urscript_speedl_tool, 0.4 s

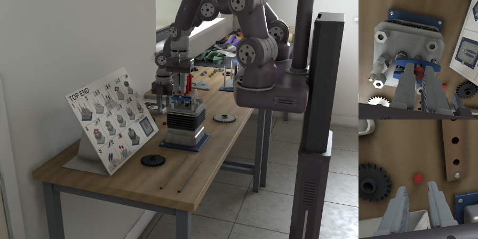R -62 625 1722, 1 100 -1, 94 -1 -34, 29. L 5 479 1540, 1 100 0, -94 1 34, 15. Base. Camera 694, 0 36 93, 100 0 0

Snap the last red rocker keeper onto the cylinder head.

speedl(in_tool([0.000, 0.000, 0.004, 0.00, 0.00, 0.00]), a=5) # right
rq_move(175) # right
speedl(in_tool([0.000, -0.001, 0.000, 0.00, 0.00, 0.00]), a=5) # left
rq_move(254) # left
set_base([0.000, 0.000, 0.000])
